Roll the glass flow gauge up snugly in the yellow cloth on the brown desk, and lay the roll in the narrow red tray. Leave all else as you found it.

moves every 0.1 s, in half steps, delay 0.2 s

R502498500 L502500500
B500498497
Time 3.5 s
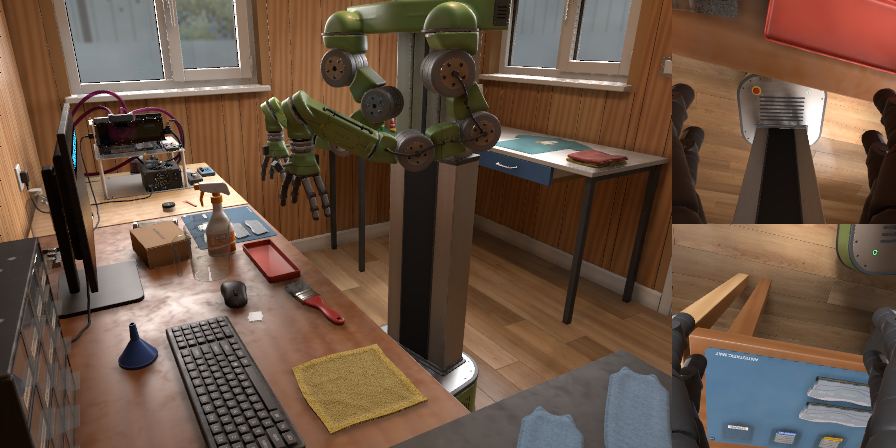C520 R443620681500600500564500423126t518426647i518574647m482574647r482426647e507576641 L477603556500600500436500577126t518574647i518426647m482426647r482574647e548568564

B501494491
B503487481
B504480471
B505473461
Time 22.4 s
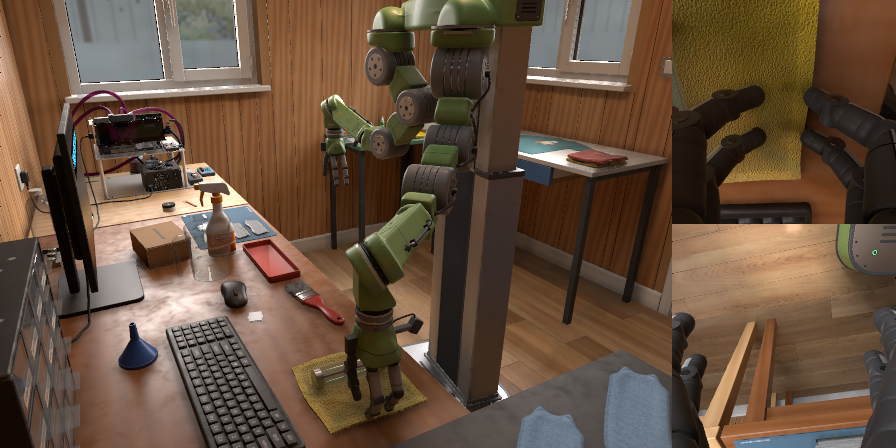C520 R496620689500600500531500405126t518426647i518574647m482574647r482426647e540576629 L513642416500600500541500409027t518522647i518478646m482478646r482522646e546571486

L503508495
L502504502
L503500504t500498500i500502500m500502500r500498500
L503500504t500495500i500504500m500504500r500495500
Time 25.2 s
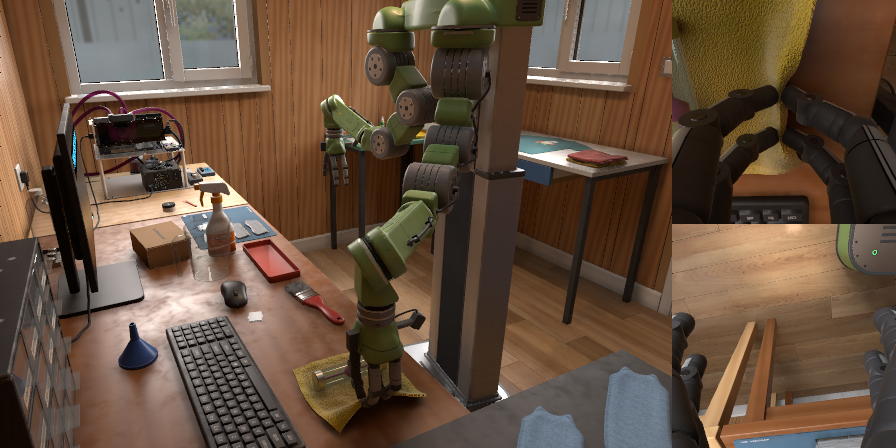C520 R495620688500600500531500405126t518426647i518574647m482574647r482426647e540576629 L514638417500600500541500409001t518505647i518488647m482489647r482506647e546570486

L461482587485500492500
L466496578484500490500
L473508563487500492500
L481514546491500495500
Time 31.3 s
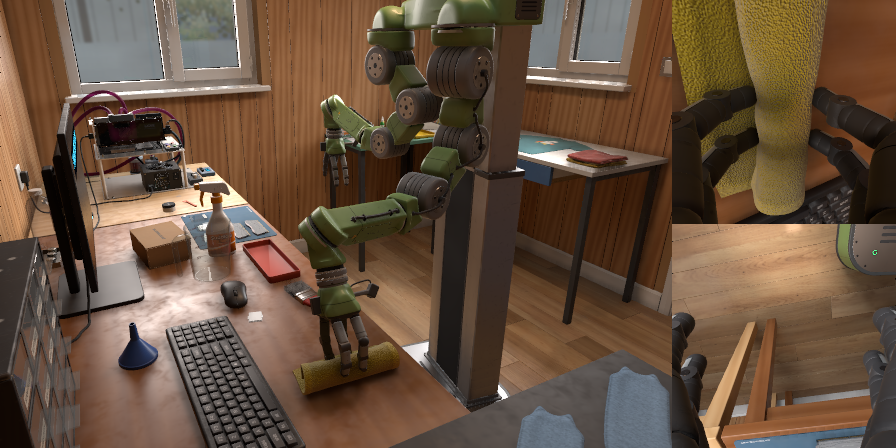C520 R495620689500600500531500405126t518426647i518574647m482574647r482426647e540576629 L503641439517591462537458417038t518527646i518473646m482473646r482527646e548584516

L498490511489500496500t500508500i500491500m500491500r500508500
L496482515485500494500t500503500i500493500m500493500r500504500
L497464509489500496500m500494500r500501500
L502448498t500499500i500499500m500499500
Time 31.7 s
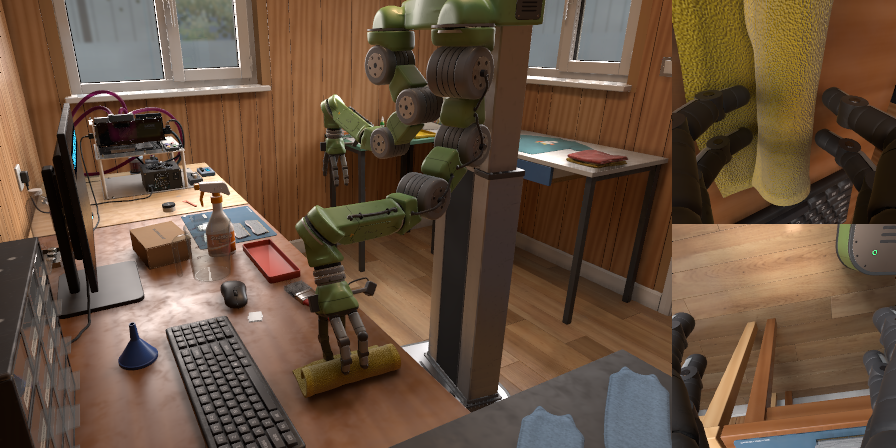C520 R495620689500600500531500405126t518426647i518574647m482574647r482426647e540576629 L503640441519588457536453420054t518536646i518466646m482466646r482535646e548585518

L512444476502500500500i500502500m500502500
L525452452504500501500
L535476426502500500500
L538500419498500498500
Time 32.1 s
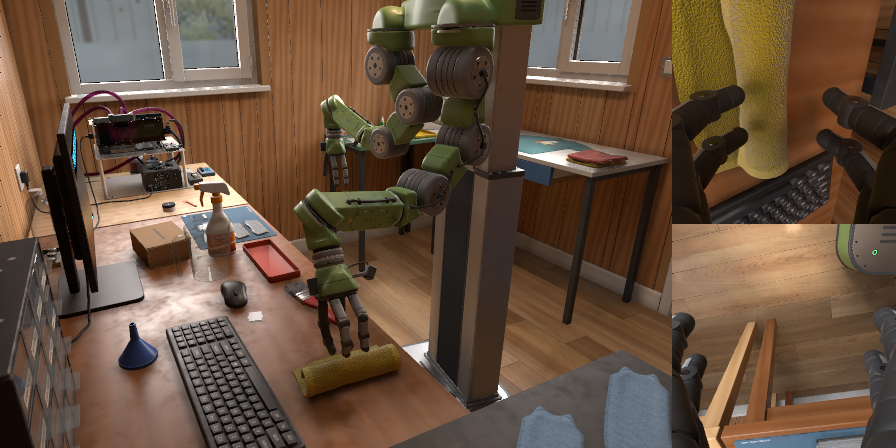C520 R495620689500600500531500405126t518426647i518574647m482574647r482426647e540576629 L504630438520587455535450421056t518535646i518464646m482463646r482535646e548583518

L526508445
L511502480
hold
hold
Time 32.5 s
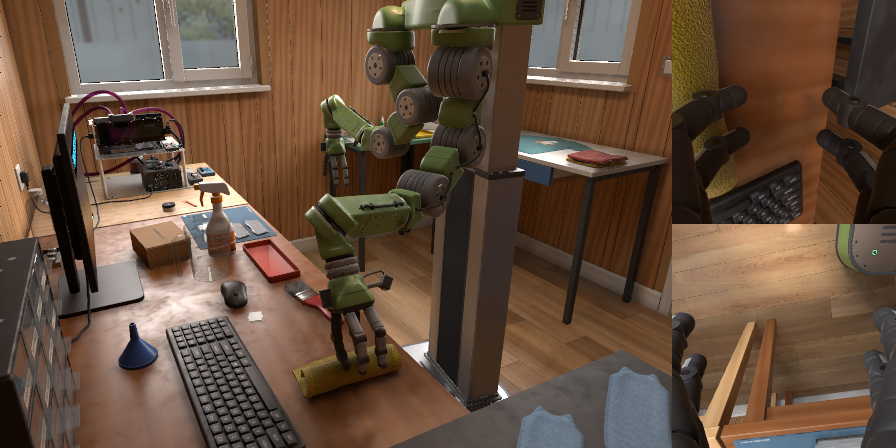C520 R495620689500600500531500405126t518426647i518574647m482574647r482426647e540576629 L510630424521587455535450421054t518535646i518465646m482465646r482535646e547581511

hold
hold
L496514513e499518506
L490524526
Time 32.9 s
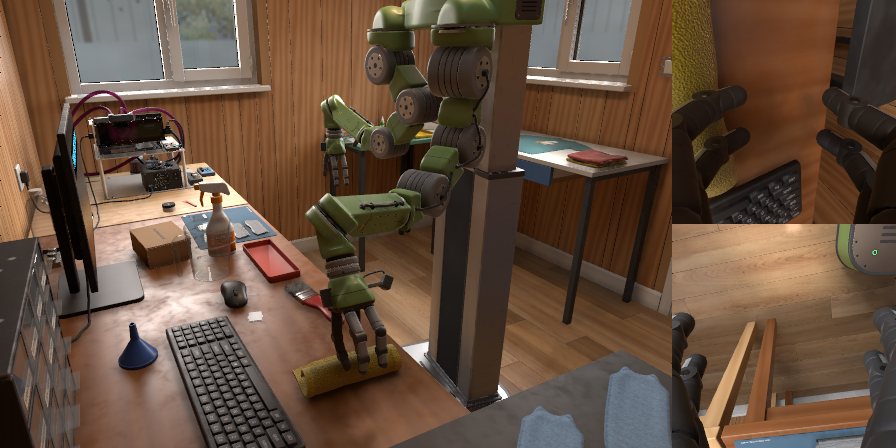C520 R495620689500600500531500405126t518426647i518574647m482574647r482426647e540576629 L510629425521586454535450421054t518535646i518465646m482465646r482535646e547581511

L489518530
L490502528
L492500528
L492500528504498501500i500498501m500498501
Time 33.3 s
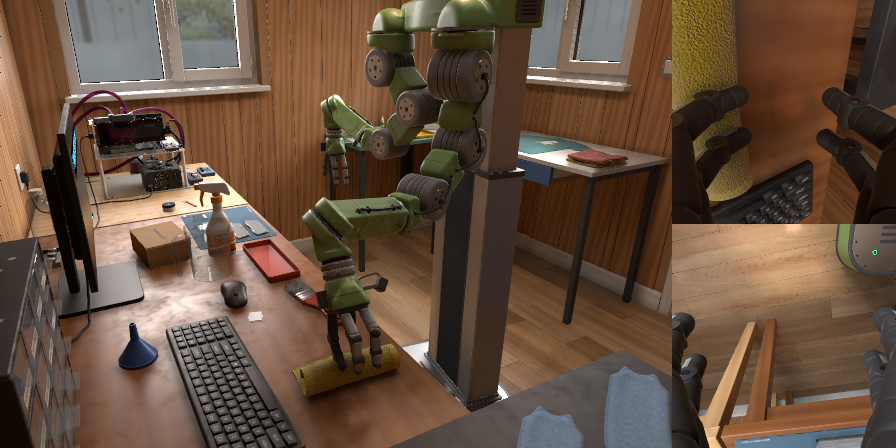C520 R495620689500600500531500405126t518426647i518574647m482574647r482426647e540576629 L508632429521586454535450421053t518535646i518466646m482466646r482535646e547584513

L492502524515498506500i500497501
L493504519528500512500i500496501m500497501
L495508519533500515500i500495501m500496501
L495510519535500515500m500495501
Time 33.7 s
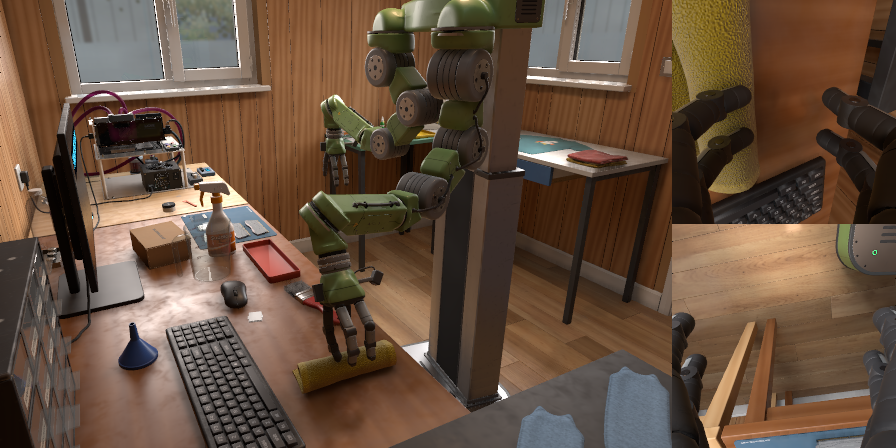C520 R495620689500600500531500405126t518426647i518574647m482574647r482426647e540576629 L505632434518590460537456418051t518535646i518468646m482468646r482535646e547584515

L493514521535500515500i500494501
L493520521537500516500t500498500i500497501m500497501r500498500
L493524519537500516500t500497500i500504500m500505500r500495500
L495526519537500516500t500498500i500502500m500502500r500498500
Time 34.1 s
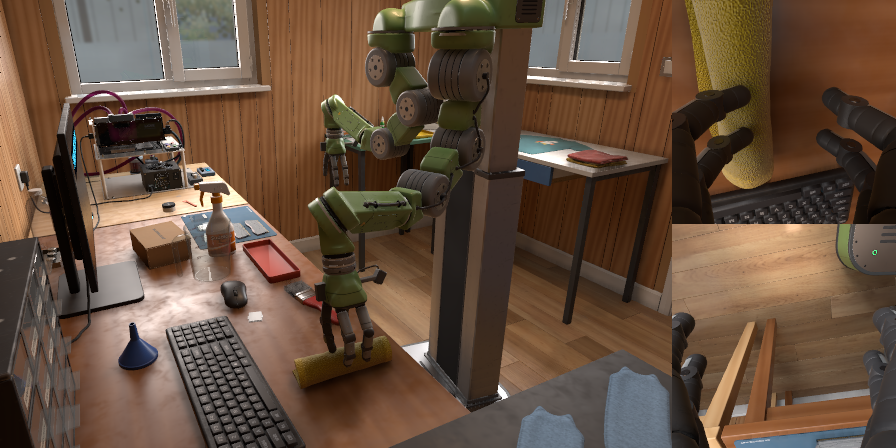C520 R496620689500600500531500405126t518426647i518574647m482574647r482426647e540576629 L503633439507598483541482410052t518535646i518467646m482467646r482535646e547581509

L495528519537500514500m500503500r500498500
L493528521535500515500t500494499i500508499m500509499r500492499
L492526526535500515500t500499500i500501500m500502500r500498500
L492524526531500515500t500494499i500509499m500509499r500492499
